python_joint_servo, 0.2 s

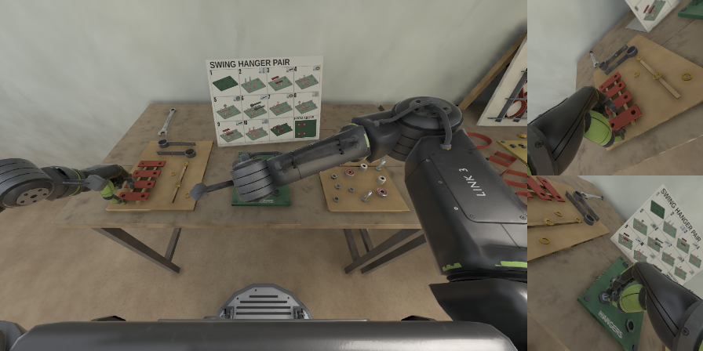R joints 95 12 -100 119 46 -87 97, 409 56 44, 13 -3 -99, 96 26 12, 0, tips 14 41 124, 24 51 125, 7 56 126, -10 42 58, -22 41 52. L joints 68 99 -76 128 64 -50 40, 389 400 37, 3 1 -100, -100 0 -3, 21, tips 15 -21 124, 15 -72 126, 6 -43 75, -10 -40 66, -22 -39 60. Torso joints 328. Base. Head 0 50. Camera 98 3 463, 64 0 -77, 0 -100 0
right.servo_j([1.660, 0.201, -1.751, 2.085, 0.805, -1.512, 1.693])
right.gripper.move(0.000)
right.move_thumb(0.014, 0.041, 0.124)
right.move_index(0.024, 0.051, 0.125)
right.move_middle(0.007, 0.056, 0.126)
right.move_ring(-0.010, 0.042, 0.058)
right.move_little(-0.022, 0.041, 0.052)
left.servo_j([1.192, 1.724, -1.327, 2.225, 1.110, -0.871, 0.695])
left.gripper.move(0.021)
left.move_thumb(0.015, -0.021, 0.124)
left.move_index(0.015, -0.072, 0.126)
left.move_middle(0.006, -0.043, 0.075)
left.move_ring(-0.010, -0.040, 0.066)
left.move_little(-0.022, -0.039, 0.060)
torso.move(0.328)
base.move(0.000, 0.000, 0.000)
head.move(-0.001, 0.871)

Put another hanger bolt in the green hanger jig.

right.servo_j([1.658, 0.201, -1.753, 2.086, 0.801, -1.512, 1.694])
right.move_thumb(0.015, 0.046, 0.123)
right.move_index(0.022, 0.048, 0.124)
right.move_middle(0.007, 0.053, 0.124)
right.move_ring(-0.011, 0.042, 0.057)
left.move_little(-0.021, -0.039, 0.060)
